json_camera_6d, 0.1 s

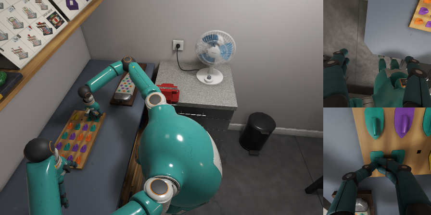R -416 57 1276, 3 60 80, -99 -9 10, 1, tips 0 -9 145, 12 9 147, -12 8 146. L -341 281 732, 2 69 73, -2 -73 69, 126, tips 0 75 145, 12 -74 147, -12 -74 147. Base. Camera 1002, -2 -69 -73
{"right": {"position": [-0.416, 0.057, 1.276], "rotation": [-0.133, 0.792, -0.596, -0.991, -0.091, 0.101], "gripper": 0.001, "thumb": [0.000, -0.009, 0.145], "index": [0.012, 0.009, 0.147], "middle": [-0.012, 0.008, 0.146]}, "left": {"position": [-0.341, 0.281, 0.732], "rotation": [-1.000, 0.026, -0.002, -0.020, -0.728, 0.686], "gripper": 0.126, "thumb": [0.000, 0.075, 0.145], "index": [0.012, -0.074, 0.147], "middle": [-0.012, -0.074, 0.147]}, "base": [0.000, 0.000, 0.000]}

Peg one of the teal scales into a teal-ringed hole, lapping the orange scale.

{"right": {"position": [-0.415, 0.057, 1.276], "rotation": [-0.133, 0.792, -0.596, -0.991, -0.090, 0.101], "gripper": 0.000, "thumb": [0.000, -0.004, 0.143], "index": [0.012, 0.005, 0.145], "middle": [-0.012, 0.005, 0.145]}, "left": {"position": [-0.341, 0.281, 0.732], "rotation": [-1.000, 0.026, -0.002, -0.020, -0.728, 0.686], "gripper": 0.126, "thumb": [0.000, 0.075, 0.145], "index": [0.012, -0.074, 0.147], "middle": [-0.012, -0.074, 0.147]}, "base": [0.000, 0.000, 0.000]}
